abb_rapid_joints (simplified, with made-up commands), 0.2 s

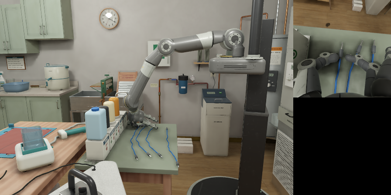R joints -20 90 6 62 141 -62 64, 642 80 737, 9 -59 -81, -96 -27 9, 17, tips 0 -22 158, 30 125 157, 0 19 160, -30 125 157. Torso joints 941. Camera -16 1428 1276, 40 -89 -21, -92 -40 -2
MoveAbsJ [-19.9,90.0,5.8,61.9,141.1,-62.1,64.2], v10, fine, tool0;
g_MoveTo 17.3;
Set_thumb [0.0,-21.8,157.8];
Set_index [30.3,124.6,156.6];
Set_middle [0.0,18.8,160.1];
Set_ring [-30.3,124.6,156.6];
Set_torso [940.7];

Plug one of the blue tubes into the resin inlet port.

MoveAbsJ [-20.0,90.2,5.8,61.9,140.8,-61.8,64.0], v10, fine, tool0;
g_MoveTo 17.6;
Set_thumb [0.0,-22.0,157.9];
Set_index [30.3,124.5,157.3];
Set_middle [0.0,19.6,160.6];
Set_ring [-30.3,124.5,157.3];
